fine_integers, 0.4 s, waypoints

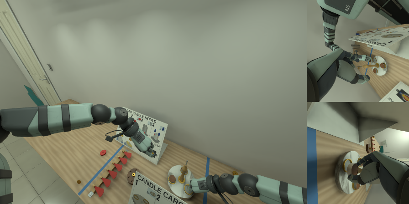R 399 -189 67, 37 6 -93, -16 99 0, 21, tips 12 16 104, 12 61 105, 5 37 53, -9 35 47. L 420 58 330, 28 -23 -93, 65 76 0, 33, tips 13 -8 105, 13 -70 105, 5 -36 62, -8 -34 55. Base. Camera 145 7 747, 85 7 -51, 8 -100 0
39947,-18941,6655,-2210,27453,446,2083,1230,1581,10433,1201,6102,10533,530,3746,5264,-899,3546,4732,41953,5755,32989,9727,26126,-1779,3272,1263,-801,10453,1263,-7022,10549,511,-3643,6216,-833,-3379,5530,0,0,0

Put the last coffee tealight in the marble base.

40017,-17203,6064,-3453,27314,740,594,1364,2722,10243,1356,4929,10313,530,3649,5351,-902,3549,4724,41885,5751,33083,9726,26121,-1781,3306,1270,-810,10455,1266,-7036,10548,513,-3645,6227,-833,-3379,5540,28,-30,6
